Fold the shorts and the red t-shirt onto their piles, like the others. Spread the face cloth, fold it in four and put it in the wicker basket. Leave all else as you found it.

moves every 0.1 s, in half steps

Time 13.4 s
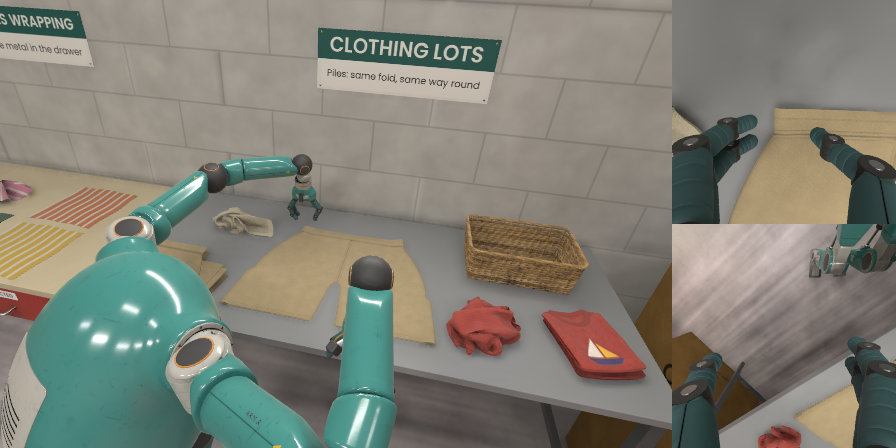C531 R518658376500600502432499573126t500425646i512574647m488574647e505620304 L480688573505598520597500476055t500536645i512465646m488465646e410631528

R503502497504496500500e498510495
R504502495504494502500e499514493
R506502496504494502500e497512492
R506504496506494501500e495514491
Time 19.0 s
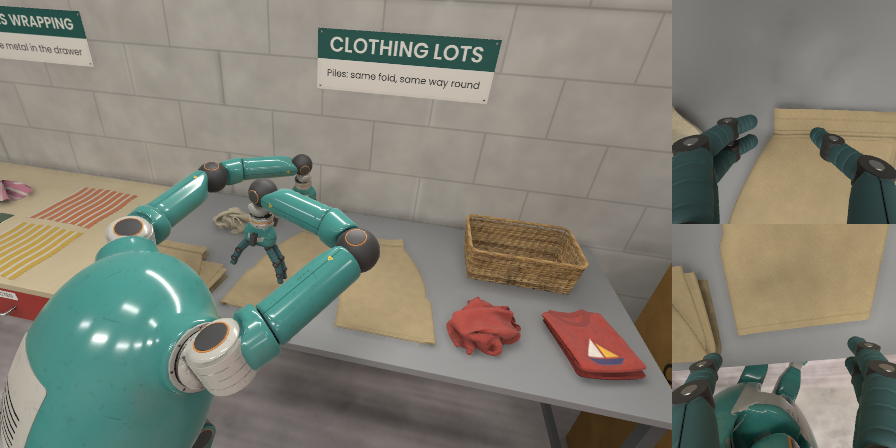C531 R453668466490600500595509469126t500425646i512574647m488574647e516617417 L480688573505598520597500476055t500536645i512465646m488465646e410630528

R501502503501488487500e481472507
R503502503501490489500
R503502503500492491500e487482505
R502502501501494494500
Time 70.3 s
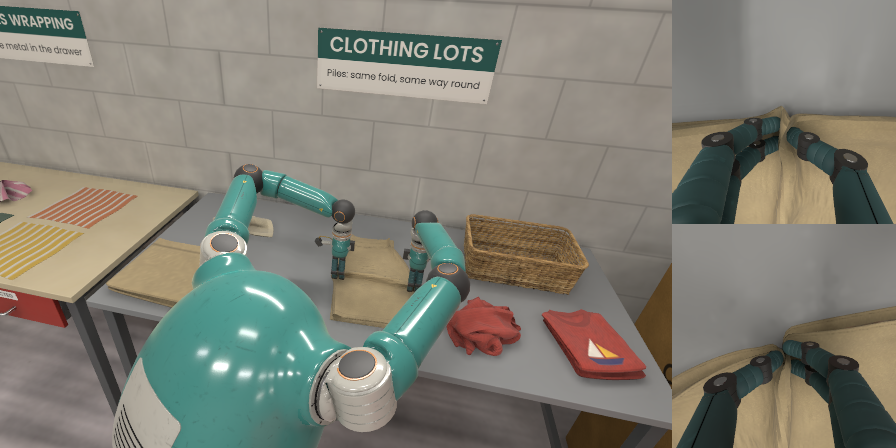C531 R570700491500600500480500402001t500491645i512507646m488511647e567638417 L512701503501600500520500598002t500510644i512490644m488492646e441628521

hold
R502506501
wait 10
R503494499 L497494501
R504478500 L497478501
R504460502 L500458500
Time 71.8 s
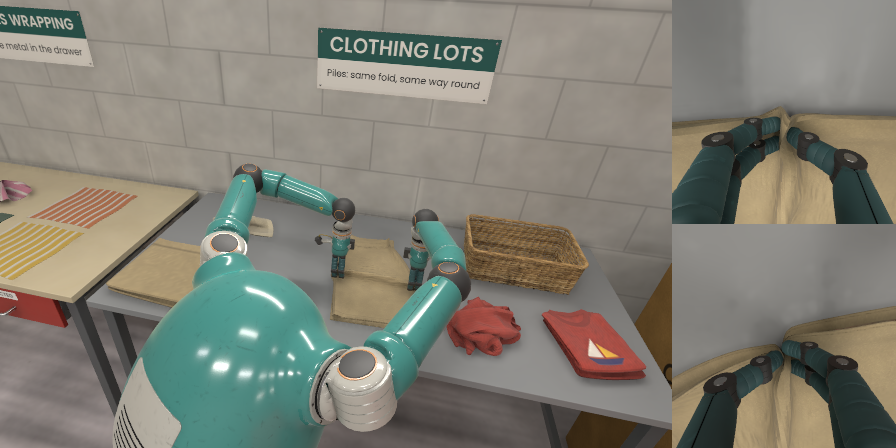C531 R571698491500600500480500402000t500491645i512506646m488511647e568636417 L512699503500600500520500598002t500510644i512490644m488492646e440627521

R500446500 L498442499
R501438498 L500436500
R501438498 L500438500
R502440501503500499500 L500438500504498502500
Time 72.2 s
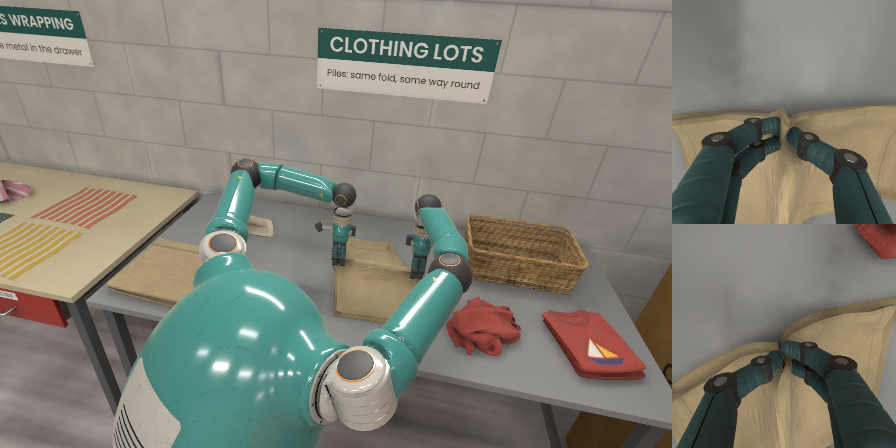C531 R571685491500600500480500402000t500491645i512505646m488510646e567630416 L512686503500600500520500598002t500510644i512490644m488492646e439623520

R500440500505500498500 L500438500506498501500
R501438498510500498500 L499438497510500498500
R501438498512500497500 L498438499512500497500e498468490
R501438498512500497500 L498438499512500499500
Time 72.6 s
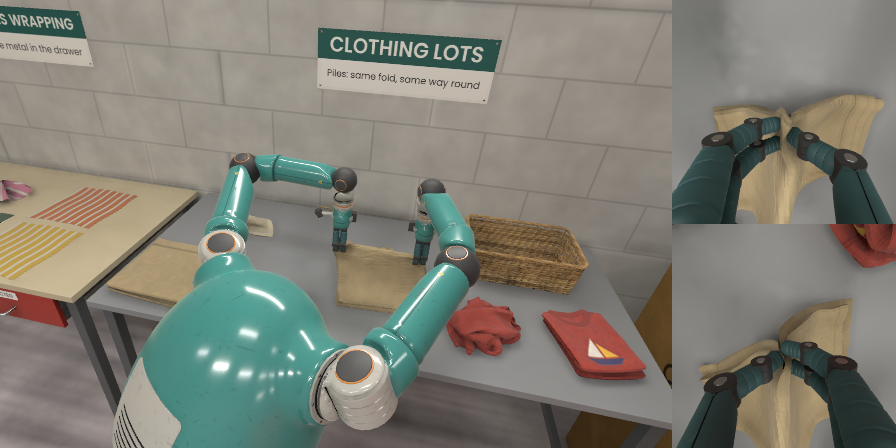C531 R571674491501600506480506402000t500491645i512505645m488510646e569623413 L512674503501600506520494598002t500510644i512490644m488492646e439617518

R500436500512500497500 L499438497512500499500
R500438500512500499500 L501438498512500497500
R501438498512500497500 L500438500512500497500
R501438498515500496500 L501438498515500496500
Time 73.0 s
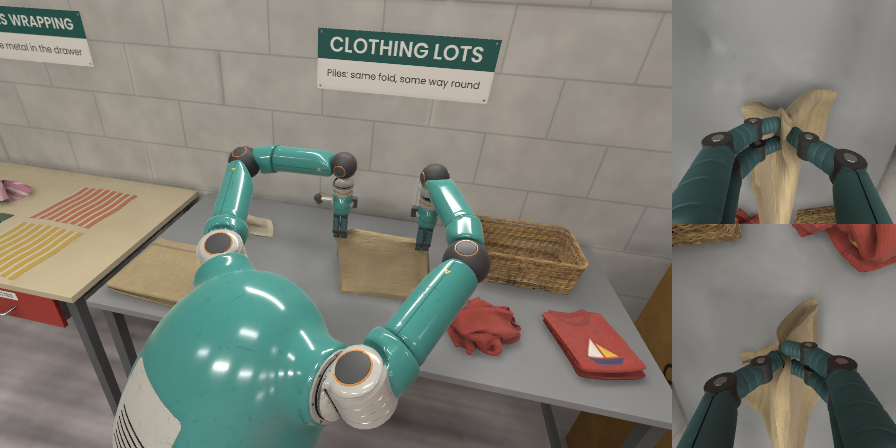C531 R571658491504599516481517403000t500491645i512505645m488510646e571616408 L512658503504599516519484597002t500510644i512490644m488492646e439612516

R501438498518500495500 L499438497517500497500
R501438498520500496500 L499438497520500496500
R501438498520500496500 L499438497521500497500
R501438498520500496500 L499438497521500497500e507468485
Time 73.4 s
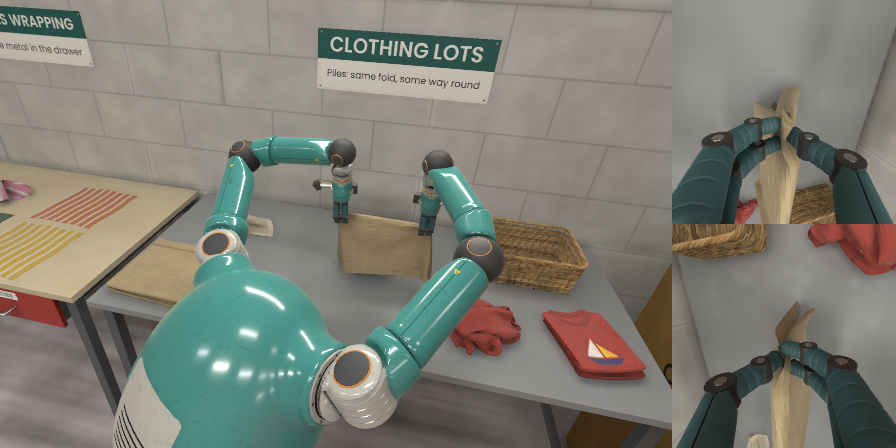C531 R571644491508595530481531407000t500491645i512505645m488510646e574609402 L512644503507595530519469593002t500510644i512490644m488492646e441606514

R499440497520500496500 L499440497520500496500
R499446497519500498500 L499446497518500495500
R500454500514500498500 L500454500515500496500
R502466501512500499500 L500466500512500499500
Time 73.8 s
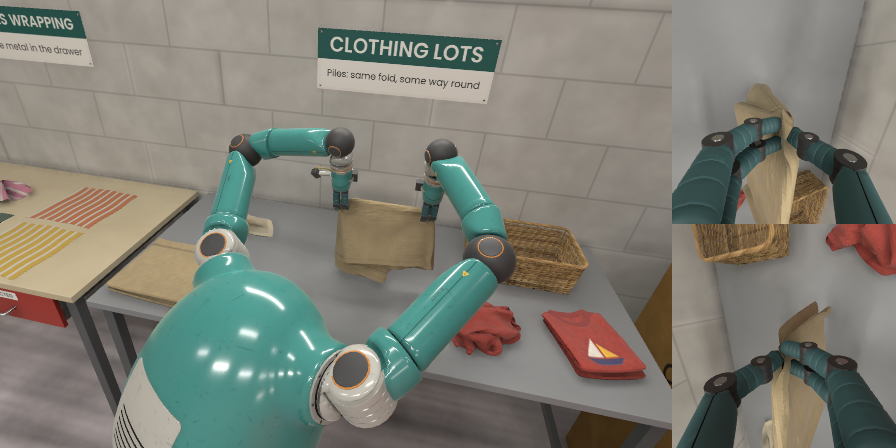C531 R571632491510590542482543412000t500491645i512505645m488509646e575605397 L512633503510590542517457588001t500510644i512490644m488492646e442601511

R500478500508500497500 L500476500507500499500
R501488498 L500488500
L498496499503500499500
hold
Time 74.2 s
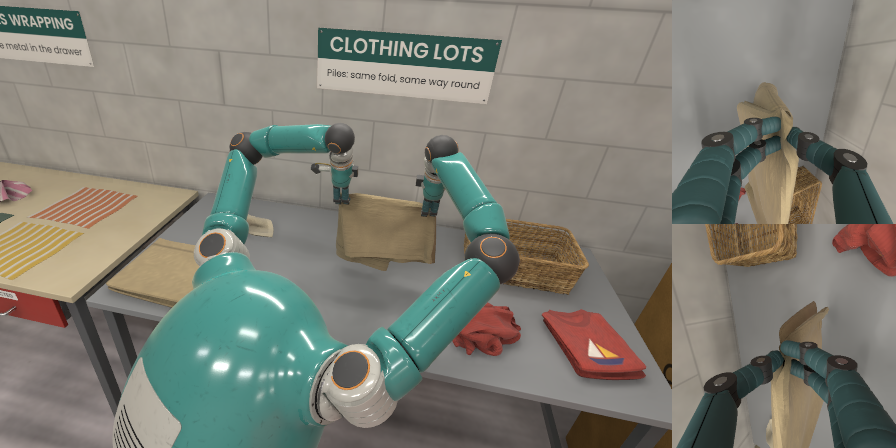C531 R571629491511588545483547413000t500491645i512505645m488509646e576604395 L512629503511588546517453587001t500510644i512490644m488493646e443600510

hold
hold
hold
hold
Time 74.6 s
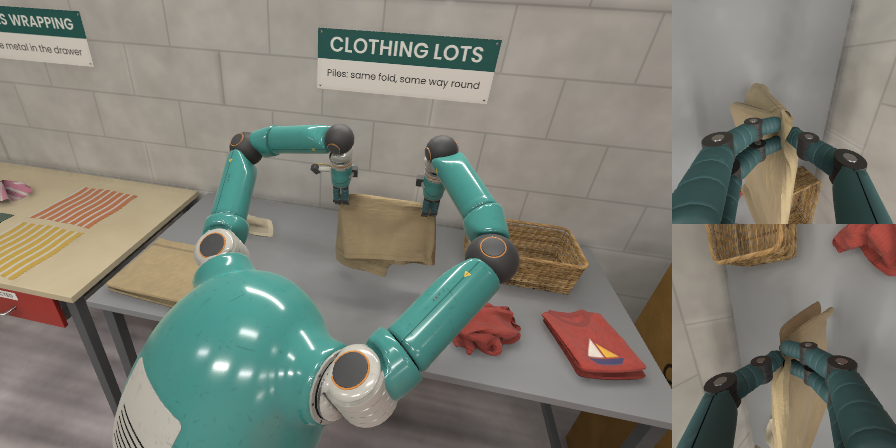C531 R571629491511588545483547413000t500491645i512505645m488509646e576604395 L512629503511588546517453587001t500510644i512490644m488493646e442600510

hold
hold
L500498500
hold
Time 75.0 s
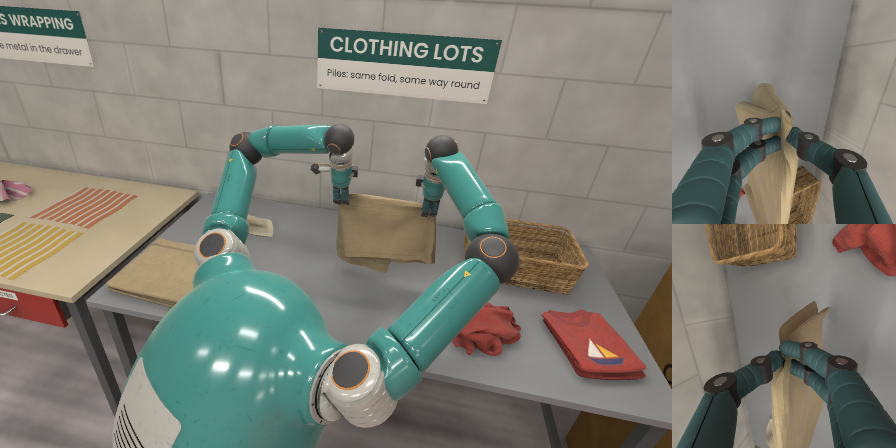C531 R571629491511588545483547413000t500491645i512505645m488509646e576604395 L512629503511588546517453587001t500510644i512490644m488493646e443600510

hold
hold
hold
hold
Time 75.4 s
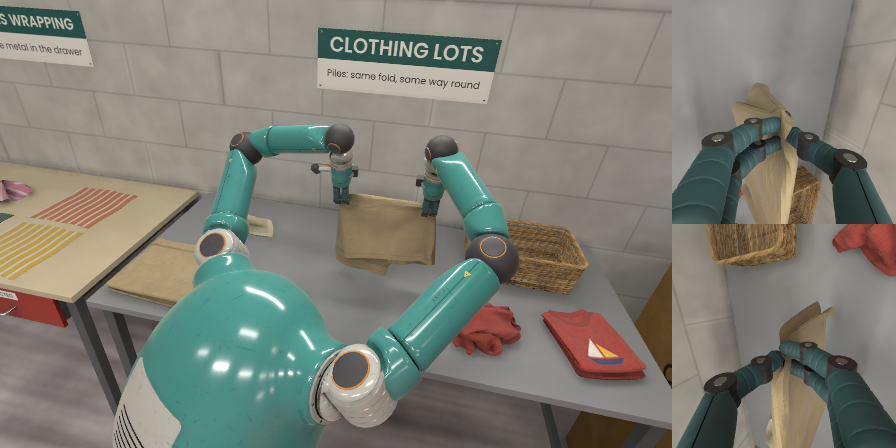C531 R571629491511588545483547413000t500491645i512505645m488509646e576604395 L512629503511588546517453587001t500510644i512490644m488493646e443600510

hold
hold
hold
hold
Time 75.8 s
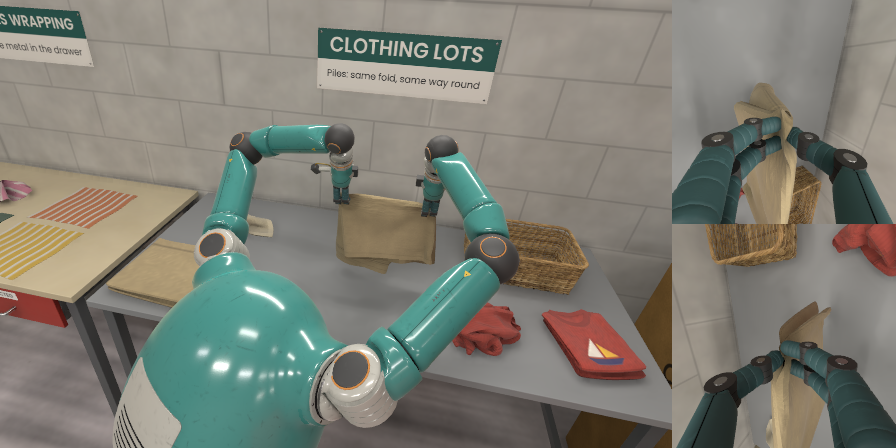C531 R571629491511588545483547413000t500491645i512505645m488509646e576604395 L512629503511588546517453587001t500510644i512490644m488493646e443600510

hold
hold
hold
hold
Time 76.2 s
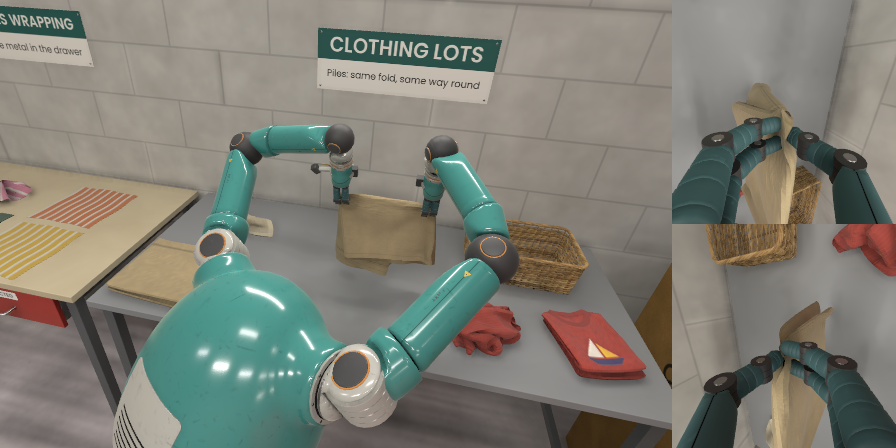C531 R571629491511588545483547413000t500491645i512505645m488509646e576604395 L512629503511588546517453587001t500510644i512490644m488493646e443600510

hold
hold
hold
hold
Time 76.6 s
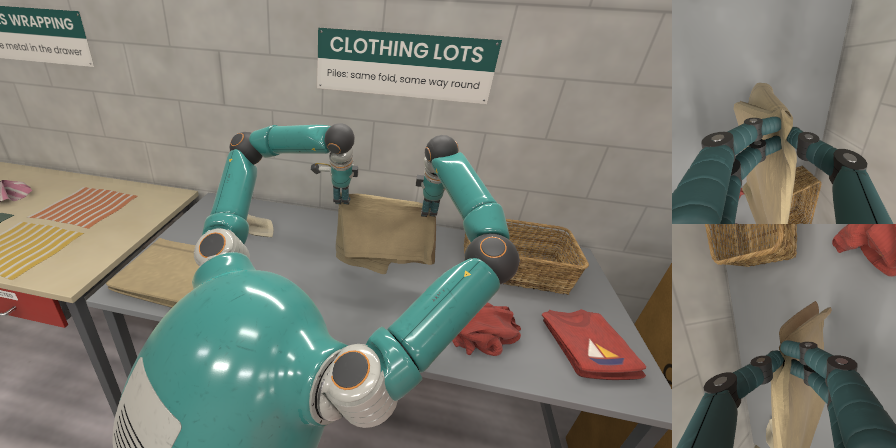C531 R571629491511588545483547413000t500491645i512505645m488509646e576604395 L512629503511588546517453587001t500510644i512490644m488493646e443600510

hold
hold
hold
hold
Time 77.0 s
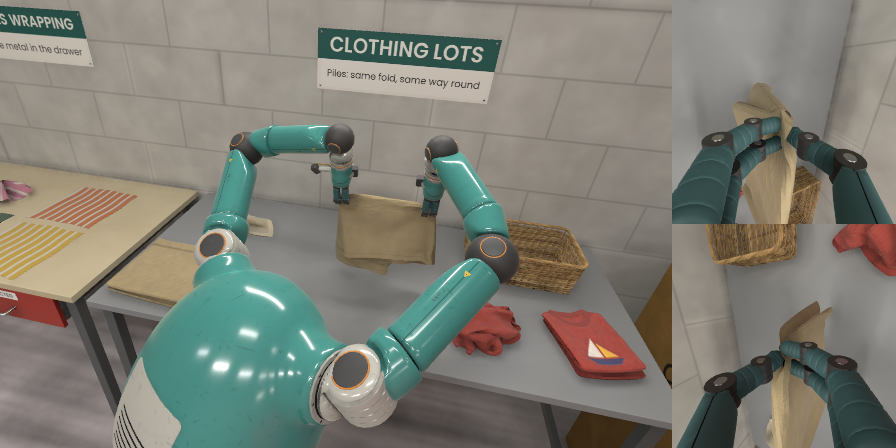C531 R571629491511588545483547413000t500491645i512505645m488509646e576604395 L512629503511588546517453587001t500510644i512490644m488493646e443600510

hold
hold
hold
hold
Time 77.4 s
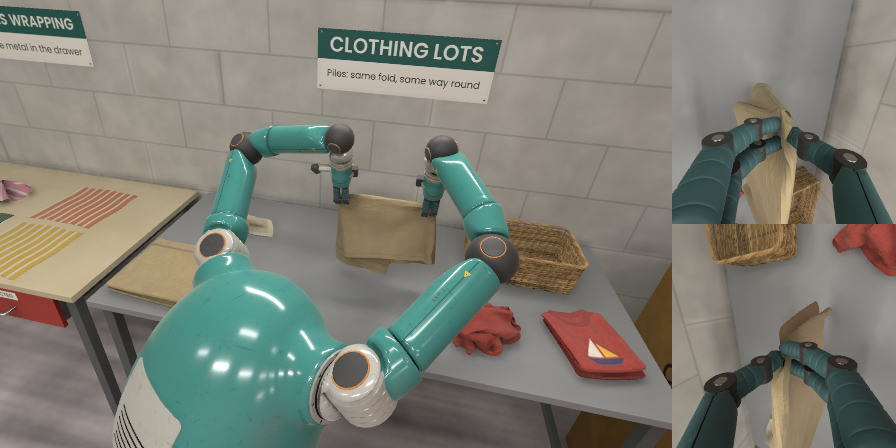C531 R571629491511588545483547413000t500491645i512505645m488509646e576604395 L512629503511588546517453587001t500510644i512490644m488493646e443600510

hold
hold
hold
hold
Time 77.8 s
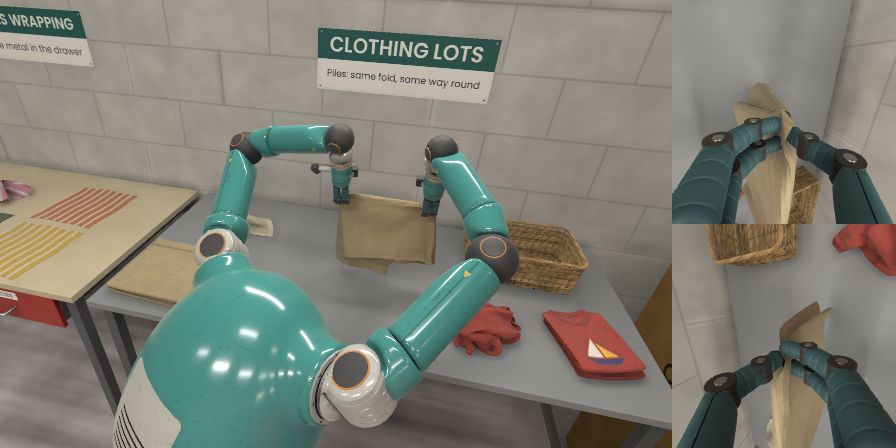C531 R571629491511588545483547413000t500491645i512505645m488509646e576604395 L512629503511588546517453587001t500510644i512490644m488493646e443600510

hold
hold
hold
hold
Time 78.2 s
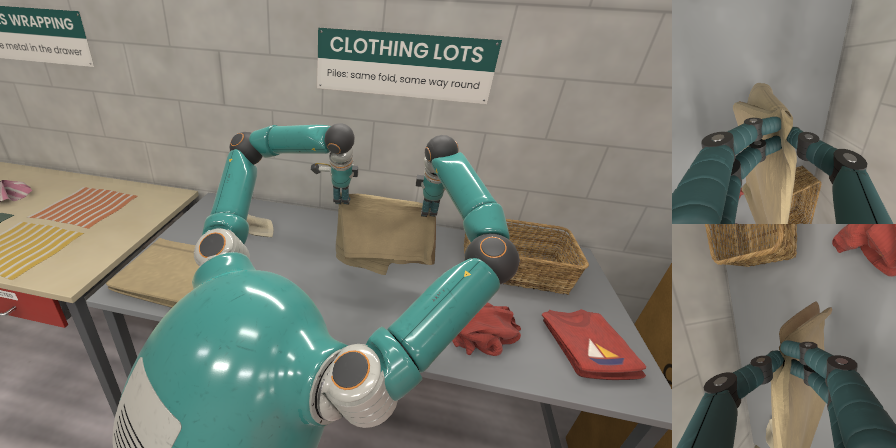C531 R571629491511588545483547413000t500491645i512505645m488509646e576604395 L512629503511588546517453587001t500510644i512490644m488493646e443600510

hold
hold
hold
hold
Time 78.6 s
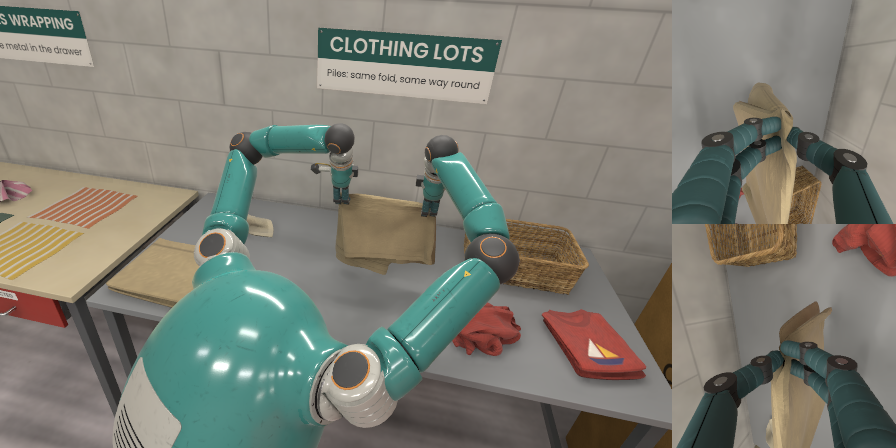C531 R571629491511588545483547413000t500491645i512505645m488509646e576604395 L512629503511588546517453587001t500510644i512490644m488493646e443600510

hold
hold
hold
hold
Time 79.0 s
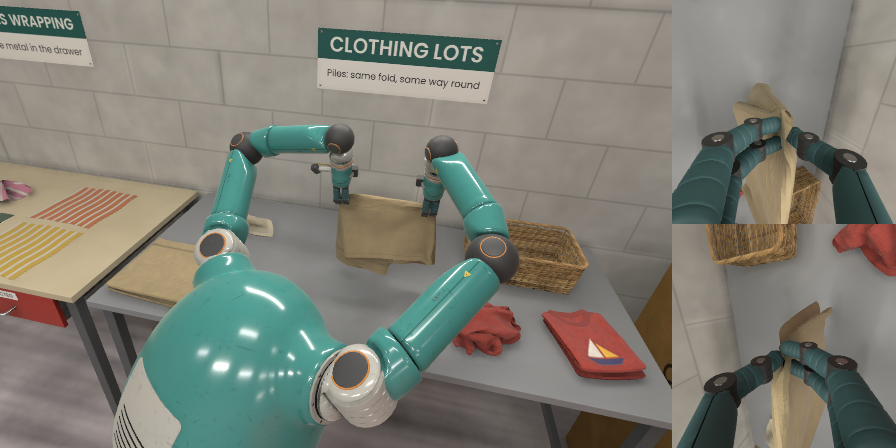C531 R571629491511588545483547413000t500491645i512505645m488509646e576604395 L512629503511588546517453587001t500510644i512490644m488493646e443600510

hold
hold
hold
hold
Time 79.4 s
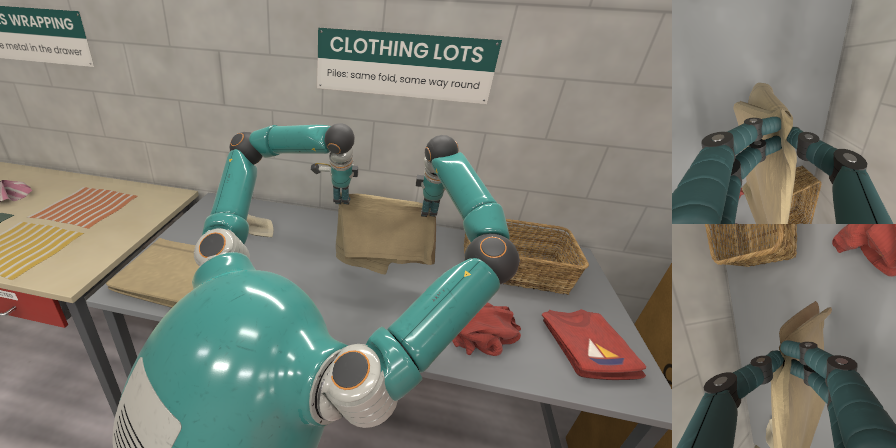C531 R571629491511588545483547413000t500491645i512505645m488509646e576604395 L512629503511588546517453587001t500510644i512490644m488493646e443600510

hold
hold
hold
hold
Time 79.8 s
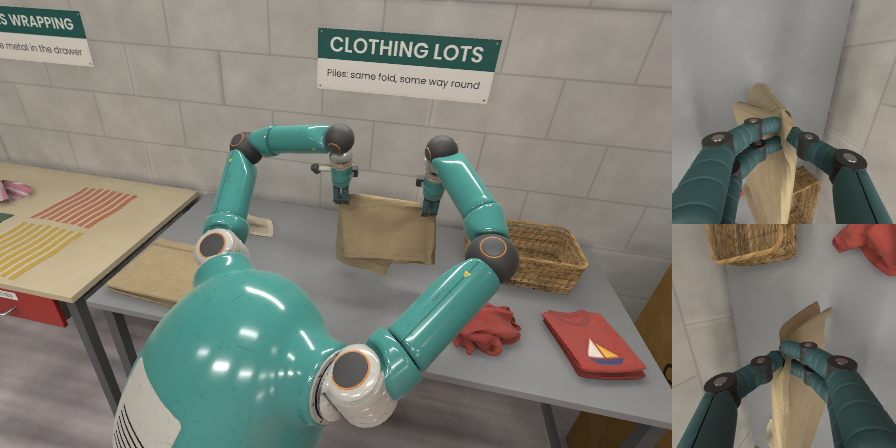C531 R571629491511588545483547413000t500491645i512505645m488509646e576604395 L512629503511588546517453587001t500510644i512490644m488493646e443600510

hold
hold
hold
hold
hold
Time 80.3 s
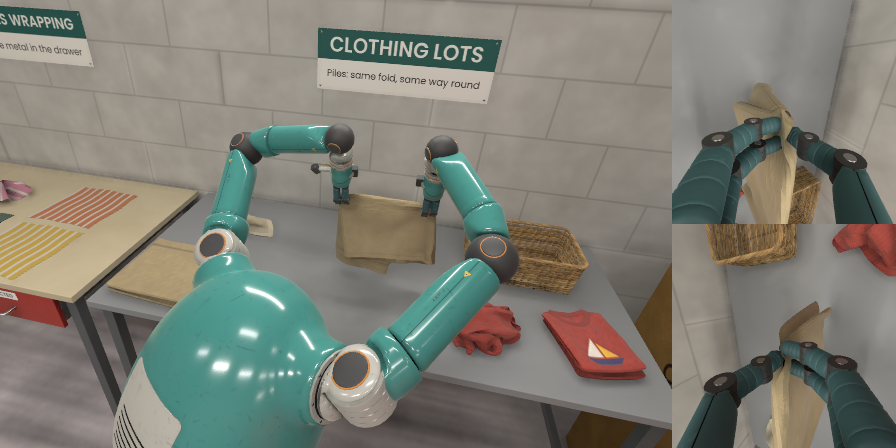C531 R571629491511588545483547413000t500491645i512505645m488509646e576604395 L512629503511588546517453587001t500510644i512490644m488493646e443600510

hold
hold
hold
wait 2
B499501501
